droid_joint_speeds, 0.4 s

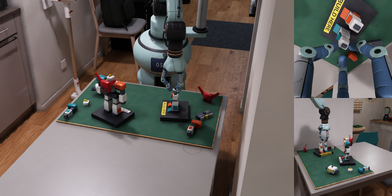R joints -1 29 104 2 38 -83, 479 12 900, 1 3 -100, 13 99 3, 24, tips 0 -18 147, 18 11 147, -18 10 147. Torso joints 275. Base. Camera 1769 -138 1603, -86 2 -50, 3 100 0

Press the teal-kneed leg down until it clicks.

[-0.02, 0.00, -0.02, -0.06, 0.02, 0.07, 0.94, 0.000, 0.015, 0.000, -0.012, -0.008, 0.000, 0.011, -0.008, 0.000, 0.000, 0.000, 0.000, 0.000]
